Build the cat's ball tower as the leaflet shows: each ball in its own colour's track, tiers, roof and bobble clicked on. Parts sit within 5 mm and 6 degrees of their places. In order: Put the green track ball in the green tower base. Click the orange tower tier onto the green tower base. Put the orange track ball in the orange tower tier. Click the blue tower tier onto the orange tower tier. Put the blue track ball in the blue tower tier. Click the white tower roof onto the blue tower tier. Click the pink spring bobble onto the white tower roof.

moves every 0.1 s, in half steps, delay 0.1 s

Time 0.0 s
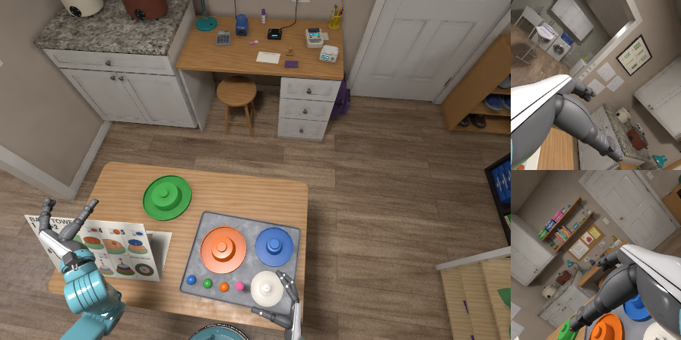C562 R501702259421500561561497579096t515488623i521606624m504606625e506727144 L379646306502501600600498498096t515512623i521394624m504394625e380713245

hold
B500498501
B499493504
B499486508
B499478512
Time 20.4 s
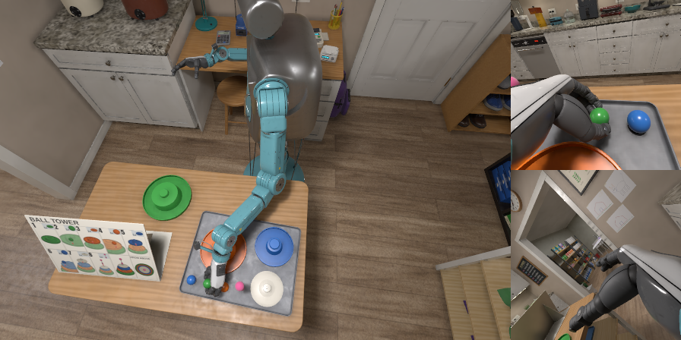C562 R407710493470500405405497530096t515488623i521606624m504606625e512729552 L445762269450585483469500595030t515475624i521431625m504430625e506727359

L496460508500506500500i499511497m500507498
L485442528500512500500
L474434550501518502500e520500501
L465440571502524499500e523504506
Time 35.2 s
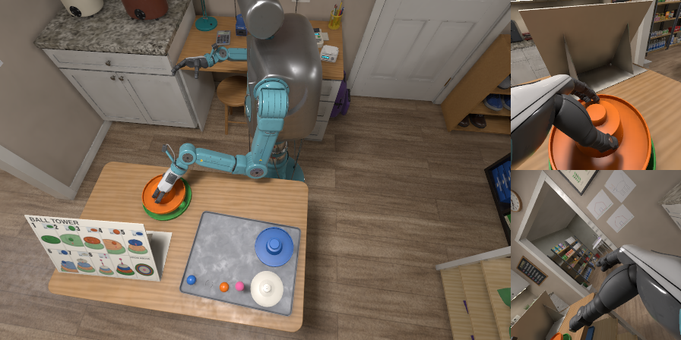C562 R407710493470500405405497530096t515488623i521606624m504606625e512729552 L389746361443582509524506597077t516499625i522412626m503401625e491734381

L527440486500486500500t500511499i499484499m500493500
L542434473498476501500i499488499m501495500e494494487
L553442460500468503500i499494499e500494483
L559454451500464503500t500502500m501500500e501498492
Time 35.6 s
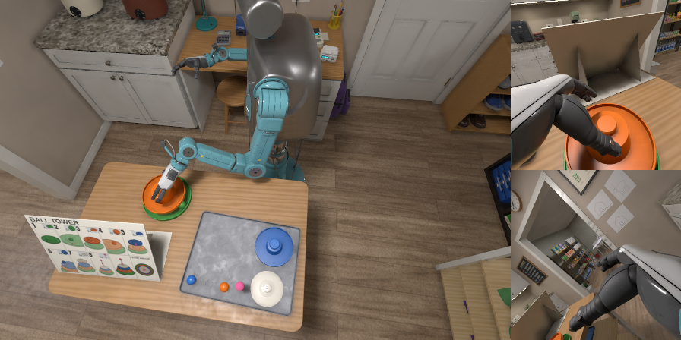C562 R407710493470500405405497530096t515488623i521606624m504606625e512729552 L394735358442582504515506599096t516509624i522396625m503394625e489734381

L560466450500462503500m500502500e501502502
L557474453500460503500e500502503
L554480455498460501500m500501500
L551484454498462501500
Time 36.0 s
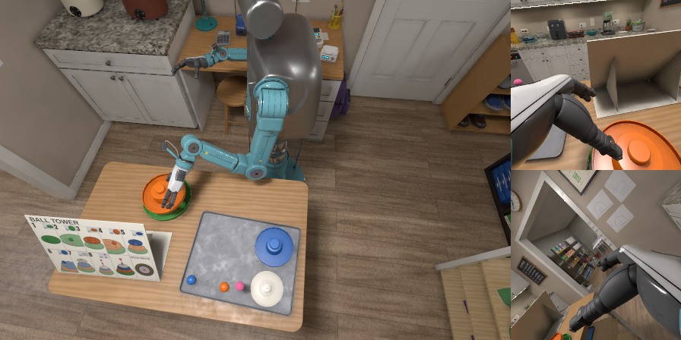C562 R407710493470500405405497530096t515488623i521606624m504606625e512729552 L406727347441580488488506599096t516511624i521395625m504395625e490734380

L549486456500462503500
L546488458500462503500
L544490459500462503500
L543492457500462500500e489494491
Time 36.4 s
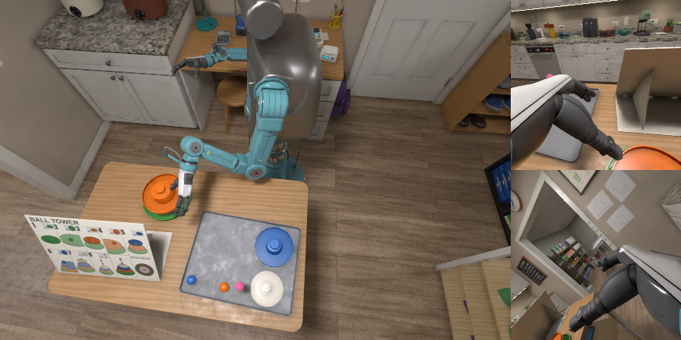C562 R407710493470500405405497530096t515488623i521606624m504606625e512729552 L417723337445579472461505592096t516511624i521395625m504395625e489734381

L543492457500462500500e488494489
L543492457500462503500e488494489
L544494459500462503500
L543494457498462501500
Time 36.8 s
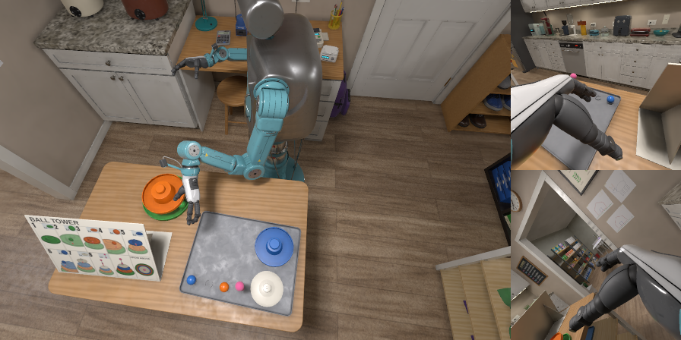C562 R407710493470500405405497530096t515488623i521606624m504606625e512729552 L426722327454578458437504578096t516511624i521395625m504395625e487733379

L542496456498462501500e480494499
L542498456500462503500
L544498455500462503500e479492498
L545498453498462501500e475490503
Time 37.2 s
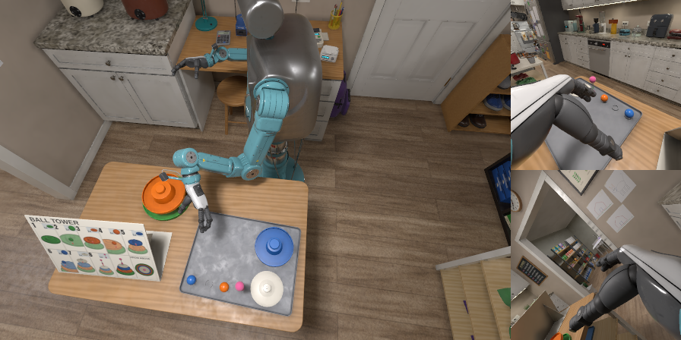C562 R407710493470500405405497530096t515488623i521606624m504606625e512729552 L436721317466577446418503557096t516511624i521395625m504395625e483731378

L546500451500462503500e474488498
L548502447500462503500e472486495
L552504442498462501500e471486491
L553508440498462501500e469482490
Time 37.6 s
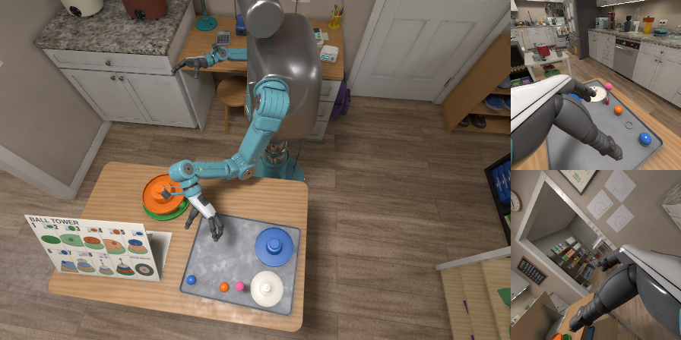C562 R407710493470500405405497530096t515488623i521606624m504606625e512729552 L446720306481577439405502532096t516511624i521395625m504395625e477729378

L554512435497464502500e469480487
L552518434500468503500e469478487
L538522449498478501500e476482487
L520520466498486501500e484488494
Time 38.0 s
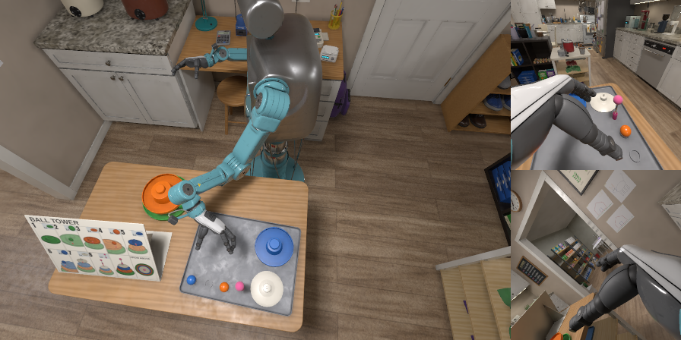C562 R407710493470500405405497530096t515488623i521606624m504606625e512729552 L458723292496576435400500506096t516511624i521395625m504395625e471725375

L508512484e490494497
hold
R500500500 L500502500
hold
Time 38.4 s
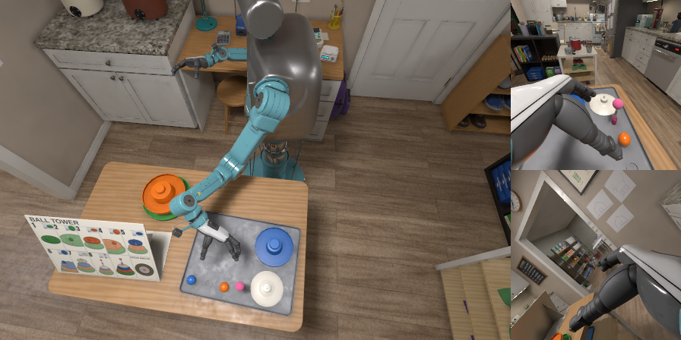C562 R407710493470500405405497530096t515488623i521606624m504606625e512729552 L461726287500576435400500500096t516511624i521395625m504395625e468723374

L499502498t499494501i500503501m500504500
L499508496t499489501i500509501m500509500
L500516490t500486500i500512500m500512500
L501522487t500489500i500511500m500512500
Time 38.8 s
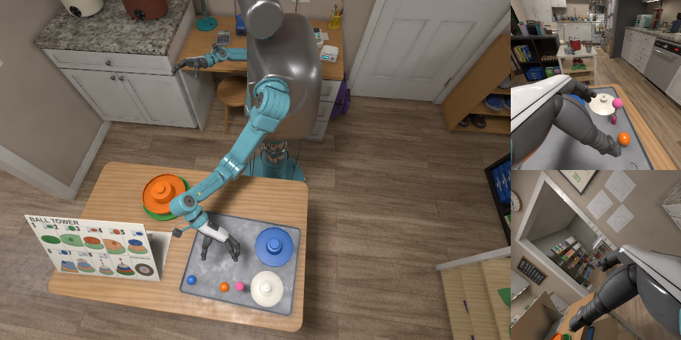C562 R407710493470500405405497530096t515488623i521606624m504606625e512729552 L460727287500576435400500500090t515505625i521400626m504400625e469723374

L501526484t500490499i500510499m500512500
L501534480t500494500i500512500m500512500
L499540478t500493500i500510500m500505500
L500542476t500494500m500505500
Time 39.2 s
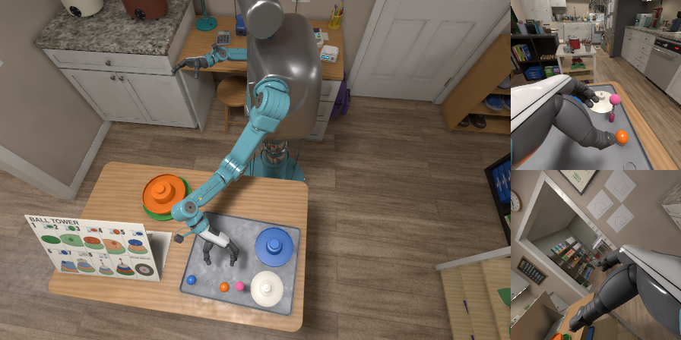C562 R407710493470500405405497530096t515488623i521606624m504606625e512729552 L461731284500576435400500500064t515492624i521413625m504413625e470723373

L500542476500500500500t500494500m500501500
L502544474t501483498i500509499m500506499
L502544474t500498500i500502500m500501500
L499544474t500504500i500498500m500501500
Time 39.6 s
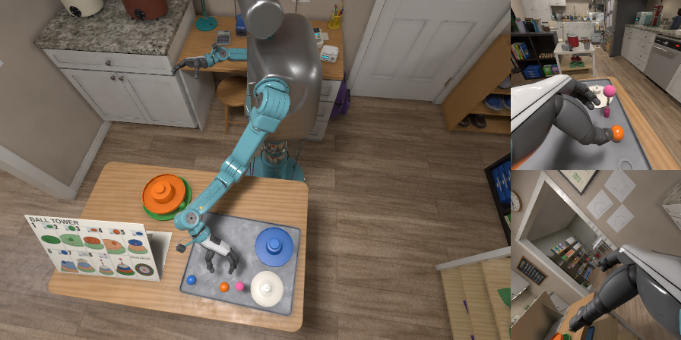C562 R407710493470500405405497530096t515488623i521606624m504606625e512729552 L461742278500576435400500500045t515482624i521423625m504420625e471723370

L499544474
L500544476
L501542477
L501540477
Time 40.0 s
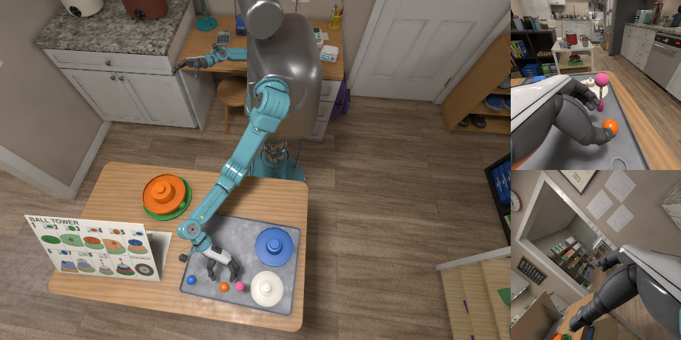C562 R407710493470500405405497530096t515488623i521606624m504606625e512729552 L460751273500576435400500500049t515485624i521421625m504421625e471721366

L499536478
L500530483
L501524487
L500518490
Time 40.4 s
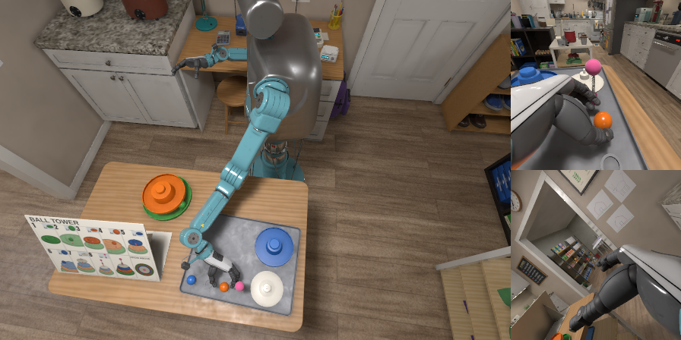C562 R407710493470500405405497530096t515488623i521606624m504606625e512729552 L460759268500576435400500500049t515485624i521421625m504421625e472719362

L499514491
L499508496
hold
hold
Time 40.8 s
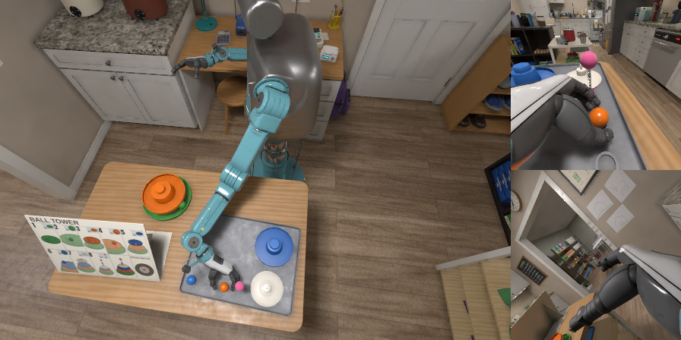C562 R407710493470500405405497530096t515488623i521606624m504606625e512729552 L460762266500576435400500500050t515485624i521421625m504421625e472717359

hold
Lt500496500i500503500m500503500
Lt500491500i500509500m500508500
Lt500488500i500512500m500511500
Lt500499500i500501500m499500500
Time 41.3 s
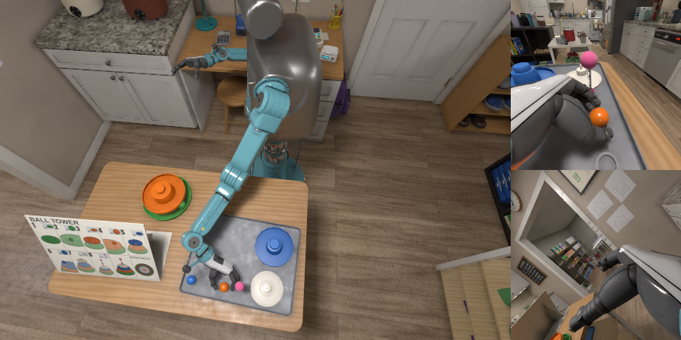C562 R407710493470500405405497530096t515488623i521606624m504606625e512729552 L460762266500576435400500500042t515482624i521425625m504424625e472717359

Lt500495499i500503499m500501499
Lt501488497i500507498m500503499
Lt501482496i499512498m500507499
hold
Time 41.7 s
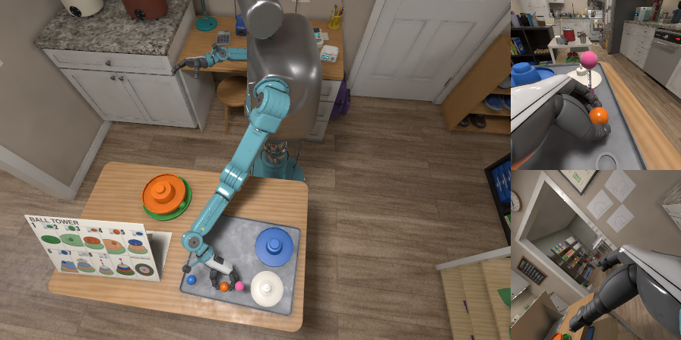C562 R407710493470500405405497530096t515488623i521606624m504606625e512729552 L460762266500576435400500500031t515475624i521430625m504429624e472717359

L498496501i499511498m500506499
L496480505500504500500t501484496i500511497
L490462514502512499500
L477454533500522497500
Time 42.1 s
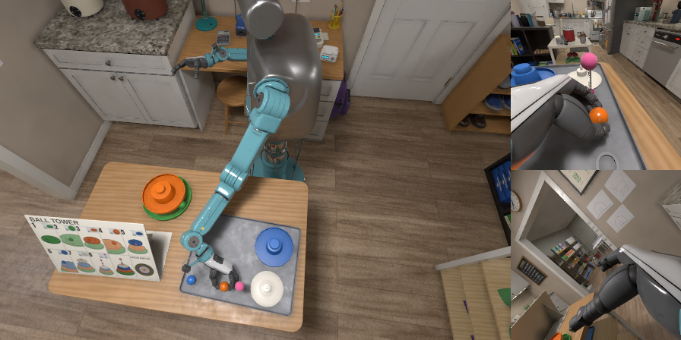C562 R407710493470500405405497530096t515488623i521606624m504606625e512729552 L460761267499576435400500501029t515474624i521431625m504430625e472718360

L467452550500532497500
L464458557500538497500
L466464556500538497500
L466470553500538497500
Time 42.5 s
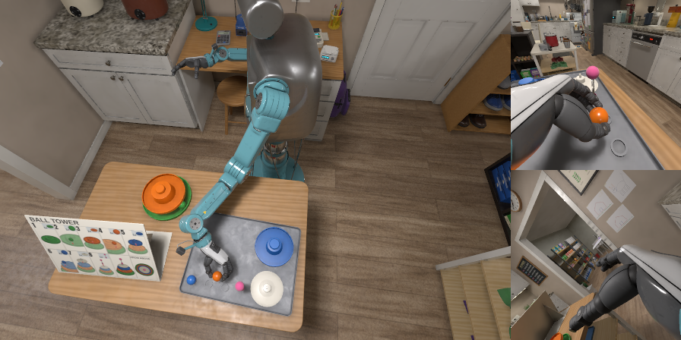C562 R407710493470500405405497530096t515488623i521606624m504606625e512729552 L455752275489576436402501519029t515474624i522432625m504430625e475726373

L468474549502538496500e542526532
L469476546502540496500e560526509
L469478543500540497500e570522495
L471480542500538497500e570516485
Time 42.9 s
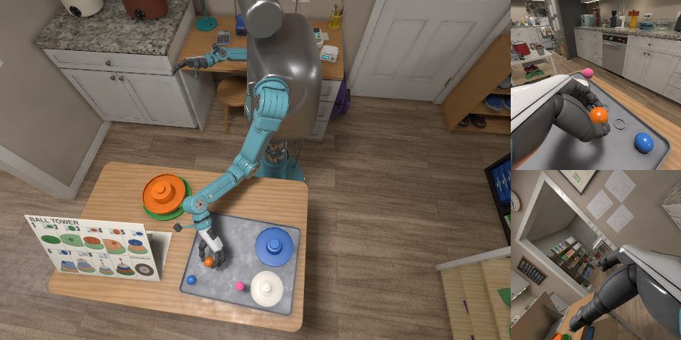C562 R407710493470500405405497530096t515488623i521606624m504606625e512729552 L447745287471578444413503549029t515474624i522432625m504430625e483732380

L471482542503538498500e567508480
L473484541503540498500e554506486
L472484540502540496500e541504496
L472484540500540497500
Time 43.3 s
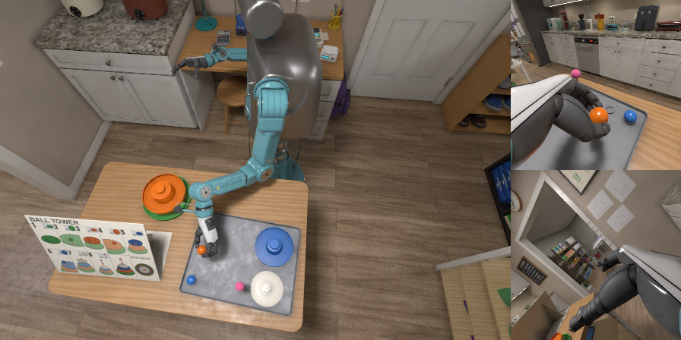C562 R407710493470500405405497530096t515488623i521606624m504606625e512729552 L440741297458579455430504572029t515474624i522432625m504430625e496734377

L472484540502540499500
L473486538503538498500
L472484537502538496500
L472486540502540496500
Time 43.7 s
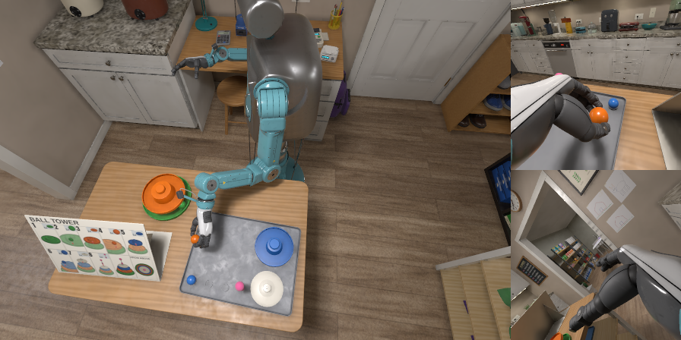C562 R407710493470500405405497530096t515488623i521606624m504606625e512729552 L434738306449580469454505589029t515474624i522432625m504430625e503735377

L470486541502540499500e526496484
L472488540502538499500
L470488541503538498500
L468488542502540496500
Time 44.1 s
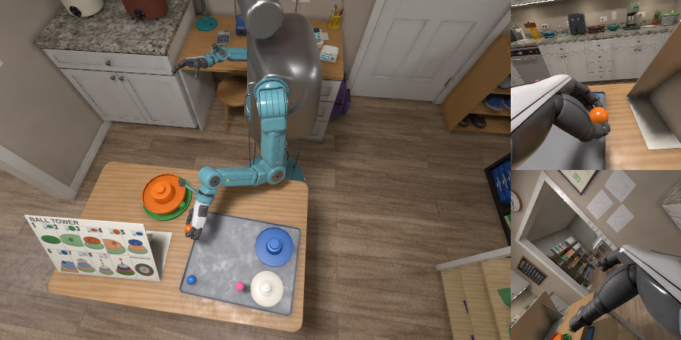C562 R407710493470500405405497530096t515488623i521606624m504606625e512729552 L428735316444582485481505598029t515474624i522432625m504430625e507734374

L468488542500540497500
L467490543502540499500
L465492544503538498500
L463494548503538498500
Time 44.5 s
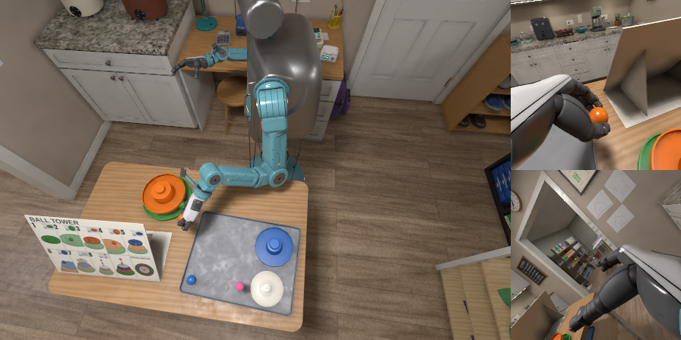C562 R407710493470500405405497530096t515488623i521606624m504606625e512729552 L421732326444583502510504599029t515474624i522432625m504430625e509733370

L461496549502540496500m501506498e498488472
L459498553502540496500e493488473
L459502556502538499500e488490479
L455514558502536499500
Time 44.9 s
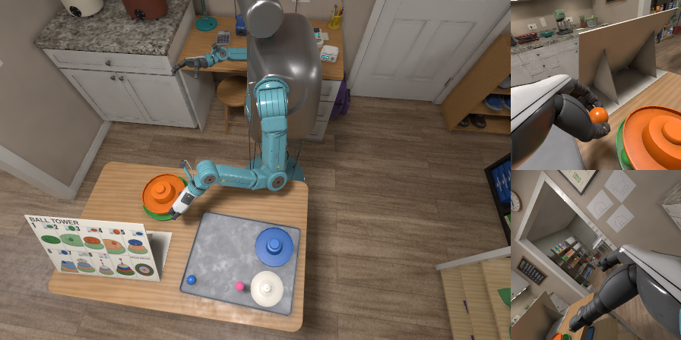C562 R407710493470500405405497530096t515488623i521606624m504606625e512729552 L413732337450584519538502592029t515475624i522432625m504430625e508730365

L459526556502534499500
L470534538502526499500
L485534520502518499500
L493522507
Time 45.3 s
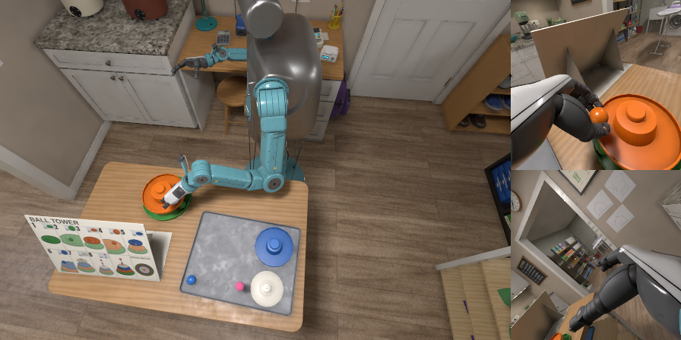C562 R407710493470500405405497530096t515488623i521606624m504606625e512729552 L405736349457585531559501581029t515475624i522432625m504430625e505730364

L498508501
hold
hold
L500514503
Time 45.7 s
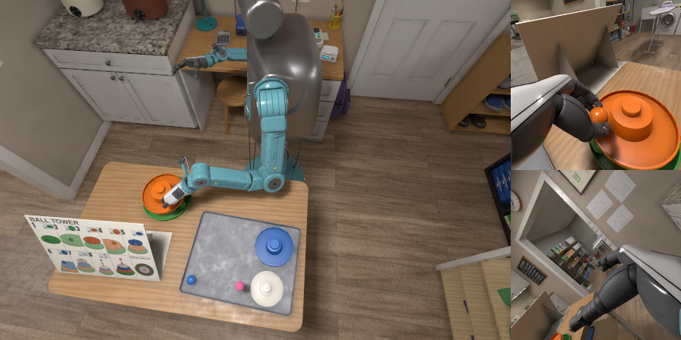C562 R407710493470500405405497530096t515488623i521606624m504606625e512729552 L405739350458585533562500579029t515475624i522432625m504430625e506730364

L500528503
L500542503
L500548503
L498542501
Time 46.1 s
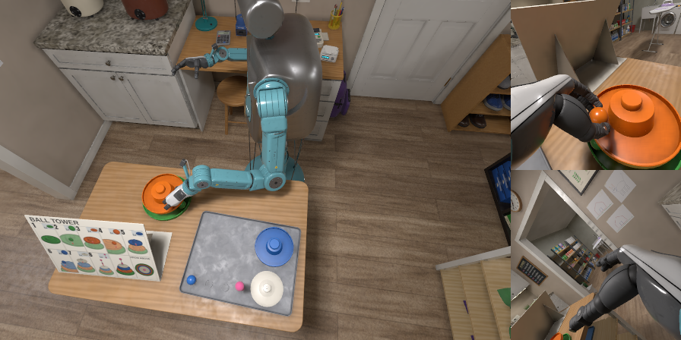C562 R407710493470500405405497530096t515488623i521606624m504606625e512729552 L404746350458585533562500579029t515475624i522432625m504430625e507731366

L498528501
L500514500
hold
L500502500
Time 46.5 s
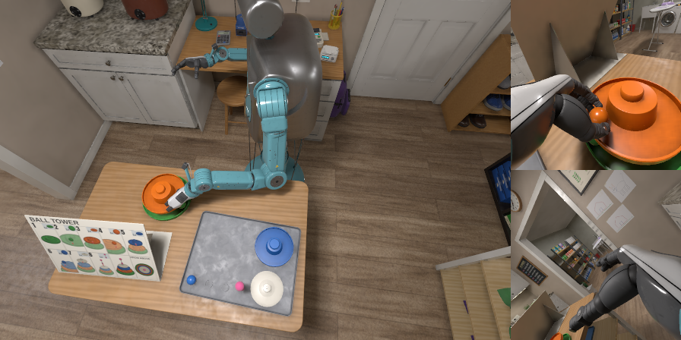C562 R407710493470500405405497530096t515488623i521606624m504606625e512729552 L404751350458585533562500579029t515475624i522432625m504430625e509732368

hold
Lt502488497i499508498m500505498
Lt501496499i500503499m500502499
L500500500t500501500i500499500m500499500
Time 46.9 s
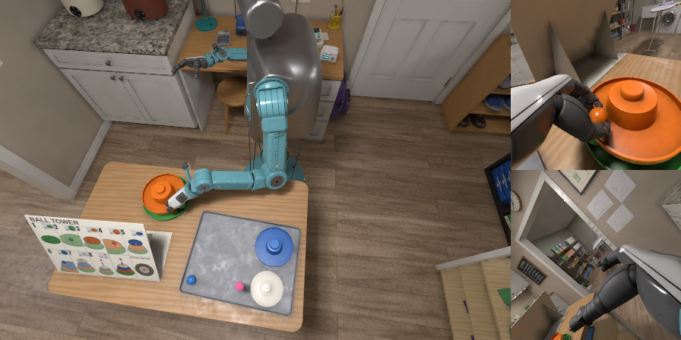C562 R407710493470500405405497530096t515488623i521606624m504606625e512729552 L404751350458585533562500579029t516475624i522432625m504430625e509732368

Lt499501500i500499500m500498500
L500498500t499501500i500498500m500498500
Lt500502500i500498500m500497500
L500494500t500506500i500494500m500495500
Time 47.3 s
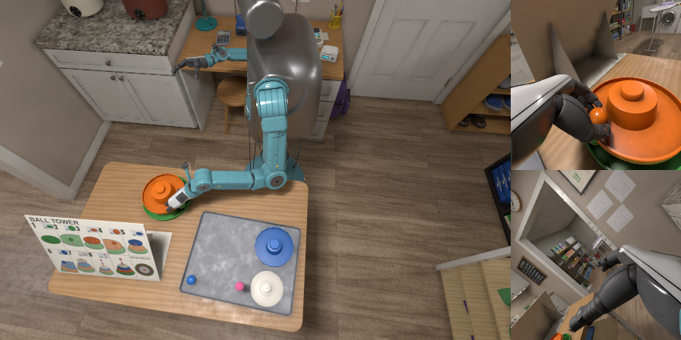C562 R407710493470500405405497530096t515488623i521606624m504606625e512729552 L404751350458585533562500579034t515477624i522429625m504428625e509732368

L500478500t500511500i500489500m500490500
L504460495500496500500t500515500i500485500m500486500
L516448481500484500500t500518500i499483500m500483500
L530442467502474499500
